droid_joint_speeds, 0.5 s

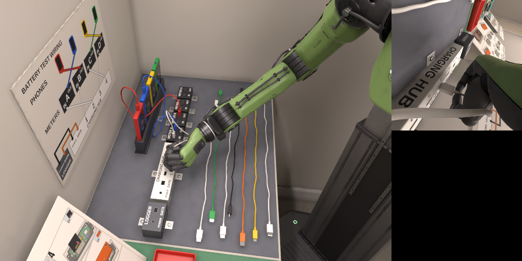R joints -19 30 96 -6 -52, 471 -371 69, 73 -60 -33, 60 79 -10, 0, tips 18 37 106, 19 52 107, 7 44 67, -10 40 60. Torso joints 819. Base. Camera 703 194 824, -36 -59 -73, -85 52 0

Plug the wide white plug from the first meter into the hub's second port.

[0.00, -0.01, -0.01, 0.01, -0.01, 1.00, 0.001, 0.002, 0.000, 0.000, -0.003, -0.001, 0.000, 0.002, -0.006, 0.000, 0.002, -0.003, 0.000, 0.000, 0.000, 0.000]
